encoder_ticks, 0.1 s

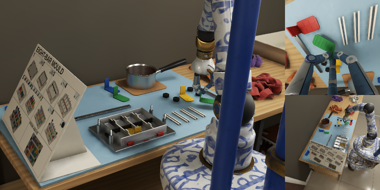R joints 18 21 -16 114 7 38 -81, 433 -236 80, 10 -9 -99, 73 69 1, 0, tips 0 -10 146, 6 4 145, -4 3 146. Torso joints 445. Base. Camera -595 789 701, 74 -53 -41, -57 -82 4
2251,2286,1865,3346,2126,2482,1126,0,0,-10,146,6,4,145,-4,3,146,445,0,0,2048

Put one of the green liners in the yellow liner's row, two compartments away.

2204,2261,1824,3344,2143,2543,1316,34,0,17,127,-26,-15,116,25,-14,116,445,0,0,2048
